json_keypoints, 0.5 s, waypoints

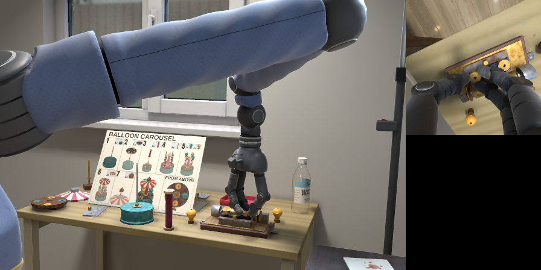R 765 -378 69, 1 1 -100, 36 93 1, 9, tips 0 -17 175, 15 16 178, -15 12 177. Camera -419 -803 446, 89 43 -14, 43 -90 2
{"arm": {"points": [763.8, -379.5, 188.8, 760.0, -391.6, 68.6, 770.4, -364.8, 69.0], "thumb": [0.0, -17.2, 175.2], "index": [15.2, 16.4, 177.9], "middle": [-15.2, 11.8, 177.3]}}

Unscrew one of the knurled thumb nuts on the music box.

{"arm": {"points": [765.3, -378.3, 189.3, 771.7, -385.5, 69.3, 760.6, -368.8, 69.4], "thumb": [0.0, -12.1, 173.3], "index": [15.2, 10.3, 175.9], "middle": [-15.2, 6.1, 175.1]}}
